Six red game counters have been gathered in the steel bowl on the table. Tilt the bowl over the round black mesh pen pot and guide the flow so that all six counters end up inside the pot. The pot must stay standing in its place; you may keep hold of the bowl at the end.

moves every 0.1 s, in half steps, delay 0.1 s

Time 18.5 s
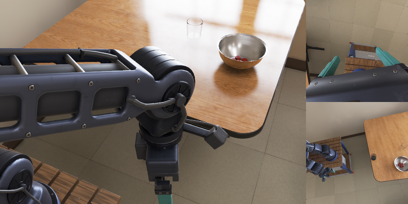C544 R498626325506600493494494400110e390530271

hold
R504502509
R509506522501502497500
R518516551504506494500
R527524580505510492500
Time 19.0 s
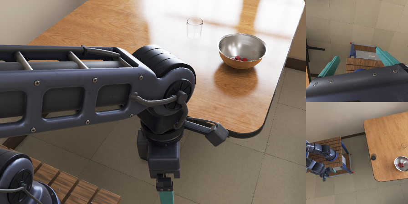C544 R499627328507600494493494400110e391529272

R537530606507512491500
R540532615509512490500
R541532622509512490500
R541532623508512488500
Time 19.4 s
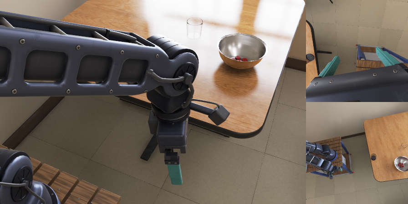C544 R505633346512599497485499401110e401522285

R542532625508512488500
R541532623508510488500
R537528617507510491500
R532524605507508491500
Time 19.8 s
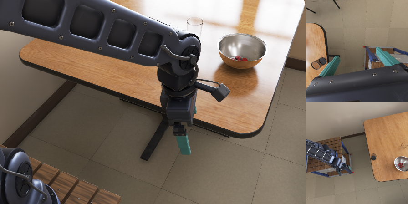C544 R514639371519598501478505403110e414512315

R530522594506508493500
R527518580506506493500
R522514569504506494500e471496685
R520510559504504494500
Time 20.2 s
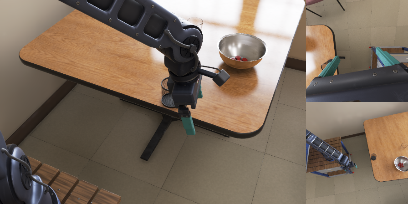C544 R518643386523597503474509404110e413510346

R520514557502504495500
R523516564505504496500
R528522590504506494500
R536526610506508493500e512532631
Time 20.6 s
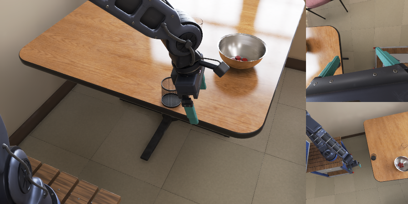C544 R523646398526596504471512405110e412513369

R537530623505510492500e514538632
R539530622507510491495e516540618
R539530622507508491500e518542609
R539530622506508493490e519546604
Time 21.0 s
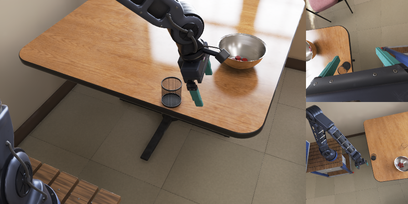C544 R530651421531595506466517408109e415520393

R539530624506508493500e517548600
R539530624505508492493e516552597
R539530622507508491500e513554594
R539530622507508491492e512558592
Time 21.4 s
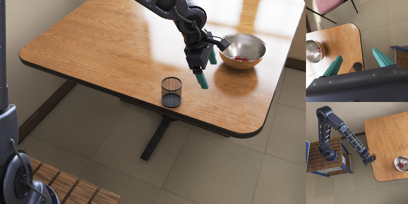C544 R536656440535593507462521410093e418527407

R539530622508508493500e513562589
R541530622506508493492
R541532622505508492500
R541534622505508492491
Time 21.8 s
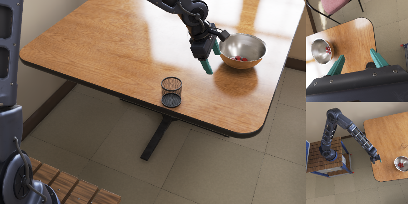C544 R545663465540591508458526413077e421542428

R540536620507508491500e511580584
R542536619507508491492e511586584
R544538618507508491500e512592581
R547540617507510491493
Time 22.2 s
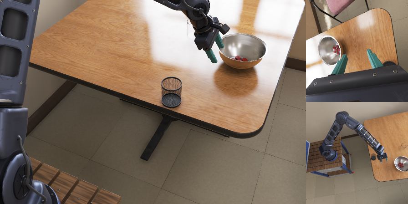C544 R552669484545589509456531416060e422553439

R548544614507510491500
R550550607507510491500e524604568
R553556598507510491500e526608563
R550556579507510491500e526598552
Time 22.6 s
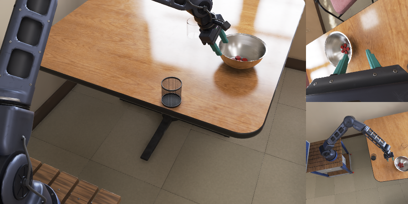C544 R562679507551586509452537421053e427577456

R541546551505508492500e523574536
R529530525504504494500e516544520
R516514507503502497500
hold
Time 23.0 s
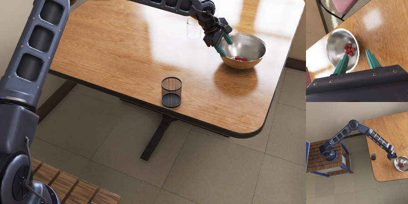C544 R568686514554584509450541424053e431587461

hold
R504512500
R513526501
R526550501
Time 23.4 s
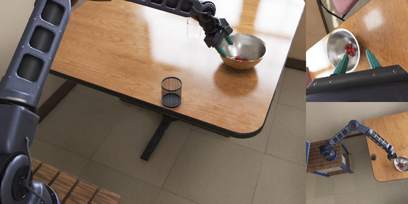C544 R568687514554583510450541424053e431587461

R536564503
R543574505
R545574506500500500489e547562512
R541566506e542560509
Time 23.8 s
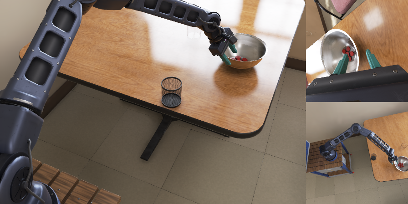C544 R575698514554584509450541424053e438595462

R534558506500500500487e535552508
R526540505e527536504
R519526504502500499485e520524501
R508512503
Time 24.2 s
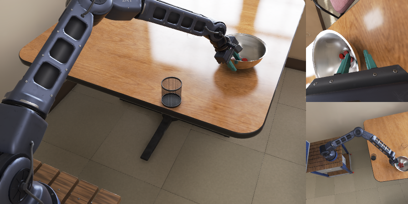C544 R581709516554584509450541424037e446606464

R504504500500500500486
R503502501
R502502499500500500478
R502502499
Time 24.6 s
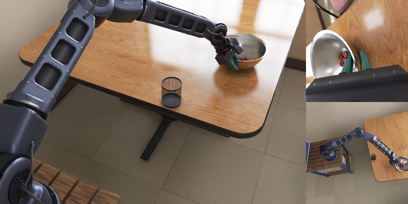C544 R582710516554584509450541424018e446607464

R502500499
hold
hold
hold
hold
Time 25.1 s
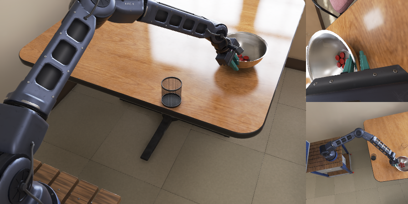C544 R582710515554584509450541424017e447607464

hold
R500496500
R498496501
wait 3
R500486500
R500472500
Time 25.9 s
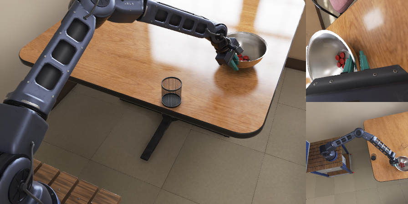C544 R582710516554584509450541424017e447607464

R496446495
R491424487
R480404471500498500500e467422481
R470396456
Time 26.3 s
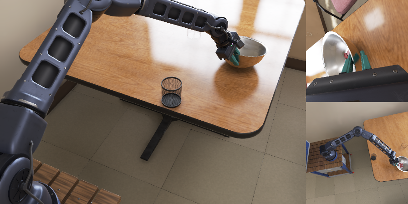C544 R581698513554583510450541424024e444597462

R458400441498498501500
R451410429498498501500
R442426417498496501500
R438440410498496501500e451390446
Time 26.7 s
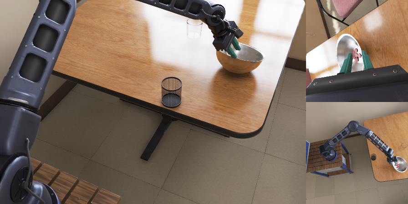C544 R574682503554584510451541423029e437583457

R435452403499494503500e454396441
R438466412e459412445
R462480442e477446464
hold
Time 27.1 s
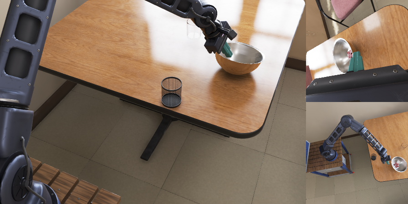C544 R562674487553584512453541421000e429563446

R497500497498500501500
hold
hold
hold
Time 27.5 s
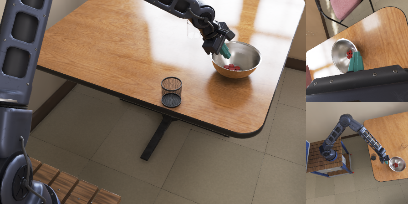C544 R561674486553584511453540421000e428560445

R501512508502496499528
R500528517502490499540
R499554530502484499540
R497568542502480499540
R502566538502482499540
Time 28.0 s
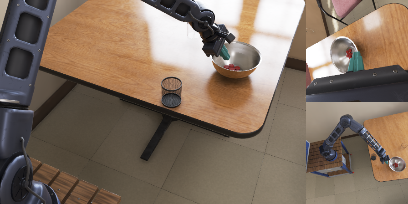C544 R561678488552584515458541419009e432561444

R506548526502488499522
R507526512502494499500
hold
hold
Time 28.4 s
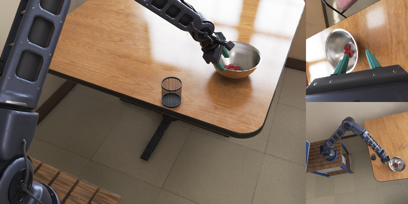C544 R562688494551584520465541416052e440563443

hold
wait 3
R500500500
R500502500
hold
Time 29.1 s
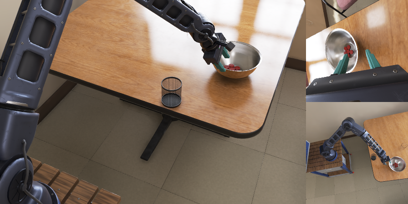C544 R562688494551583520465542416052e441563443

hold
hold
R505510502
R513522506e514520509
R525544510e530536516
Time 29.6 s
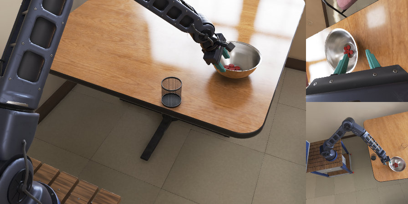C544 R563690494551583520465542416052e442564443

R535558512e542548520
R543566516e548556520
R541566516500500500490e548556518
R537560513e544552515
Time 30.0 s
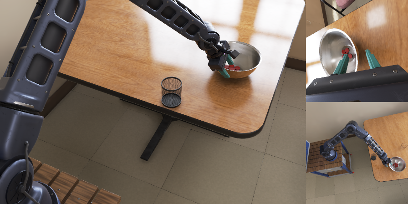C544 R570701497551584520465541416052e450574447

R530550512500498500488e537544512
R523538508
R514524508
R508512503500500500496
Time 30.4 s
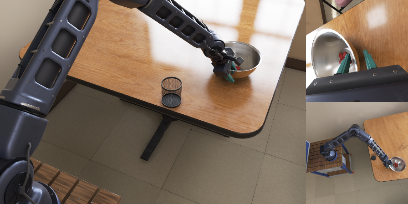C544 R574709498551584520465541416040e454580449

R505504502502500499482
hold
R502502499500500500478
R501502502
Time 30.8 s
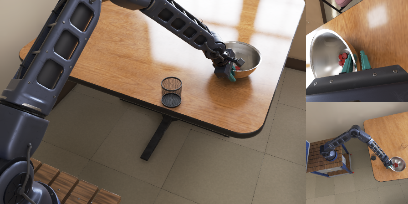C544 R575710499551584520466542416016e456581449

hold
R502500499
hold
hold
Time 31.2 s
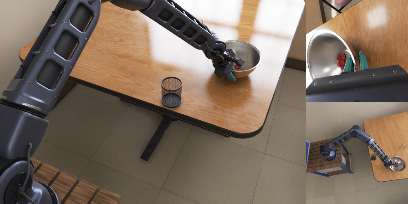C544 R575711499551584520466541415016e456582449

R500498500
hold
hold
R500488500
R497476499
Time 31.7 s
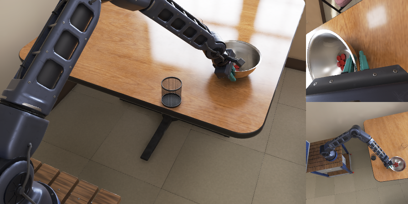C544 R575711499551584520465541415016e456582449

R496448495
R492424490
R483398479
R472390466e452418465
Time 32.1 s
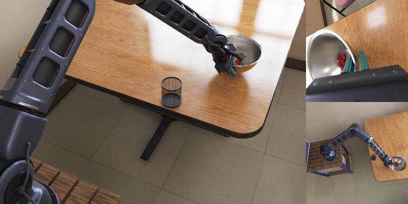C544 R574699497551584520466541415016e452574446

R460394447e445412457
R451406435500502500500e445410451
R444420423e449408440
R438432417
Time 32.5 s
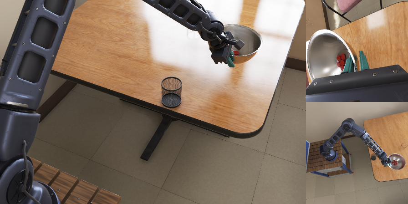C544 R567683488551584519465541415016e444562441

R433446410498500501500
R429458405
R428472401
R427482400e465432426
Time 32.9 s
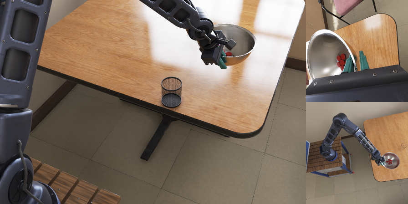C544 R553673469551584518465539415016e434542425

R424492398498500501500e470438428
R425498400
R429500399496500500500
R434502406493500498500
